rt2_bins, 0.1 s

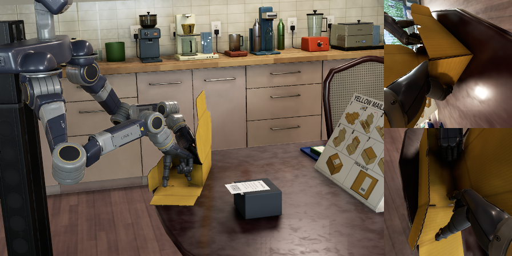R 476 -132 781, 4 -15 -99, 62 78 -9, 70, tips 15 -12 123, 16 101 125, 6 44 74, -10 40 66, -21 39 60. L 530 108 771, 67 10 -74, 3 99 16, 6, tips 14 -38 122, 21 -58 124, 4 -59 124, -12 -58 120, -28 -60 109. Base. Camera 701 -1775 1368, -10 97 -24, 99 9 -4

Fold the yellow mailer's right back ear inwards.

0 134 134 128 121 120 128 67 128 128 128 128 128 128 128 128 128 128 128 128 128 128 128 128 128 128 128 128 128 254 128 128 128 128 128 128 128 128 128 128 128 128 128 128 128 128 128 128
